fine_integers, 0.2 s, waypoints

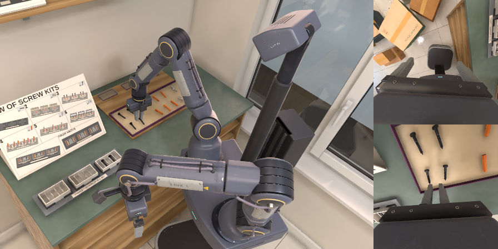R 254 -489 76, 0 1 -100, -96 -27 0, 15. L 429 118 319, 0 0 -100, 0 -100 0, 110. Base. Camera 535 535 1135, -33 -62 -71, -93 34 13
25396,-48939,7639,-24977,18968,79,1479,42909,11765,31858,-31415,-1,27,11000,0,0,0

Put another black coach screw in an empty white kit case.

22946,-51229,6639,-24898,19253,20,1479,42936,11822,31844,-31415,-2,11,11000,-7,-18,13
